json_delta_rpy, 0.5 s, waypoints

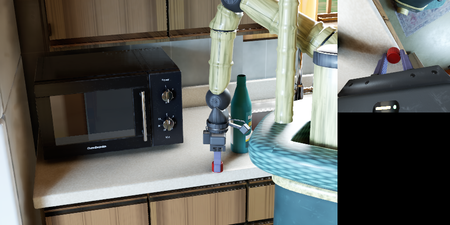R 71 411 189, -1 2 -100, -88 -47 0, 34. Camera -1191 -263 913, 78 52 -35, 55 -84 -4

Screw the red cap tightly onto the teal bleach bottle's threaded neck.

{"arm": {"position": {"x": 8.5, "y": 7.1, "z": 51.6}, "rotation": {"roll": 0.0, "pitch": 0.0, "yaw": 0.5}, "grip": 0.00}}
